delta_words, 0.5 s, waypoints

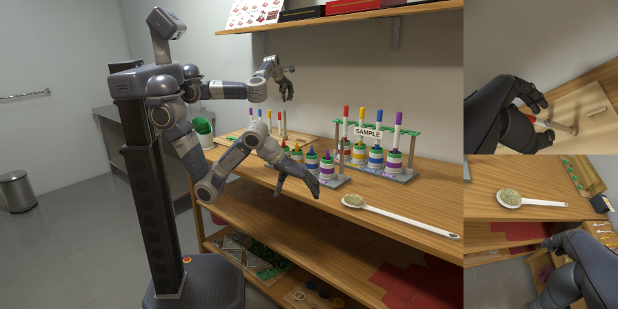R 158 472 844, 0 100 0, 100 0 -7, 96, tips 15 -12 123, 21 106 124, 4 106 125, -13 107 122, -28 104 102. L 276 339 1669, 0 100 -1, -65 -1 -76, 32, tips 15 -23 124, 24 -71 125, 6 -70 125, -10 -40 66, -21 -39 60. Base. Camera 602, -3 36 93, 100 9 0

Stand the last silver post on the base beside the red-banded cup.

R up 1 tipaway 0 L left 10 down 35 away 41 ccw 2 close 1t500500500i500500500m500500500r500500499l500500500 B500500500
